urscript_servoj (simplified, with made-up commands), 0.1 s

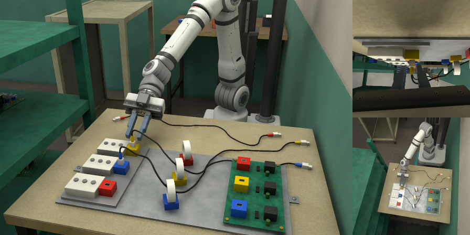R joints 33 7 122 101 26 -125, 587 -227 63, 87 -5 -50, 0 99 -10, 22. Torso joints 195. Base. Camera 1337 72 519, -87 -21 -45, -23 97 0
servoj([0.5749, 0.1238, 2.1260, 1.7632, 0.4542, -2.1797])
rq_move(203)
set_torso([0.195])
set_base([0.000, 0.000, 0.0000])

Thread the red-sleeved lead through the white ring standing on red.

servoj([0.5767, 0.0702, 2.1340, 1.6560, 0.4018, -2.2260])
rq_move(206)
set_base([0.000, 0.000, 0.0003])
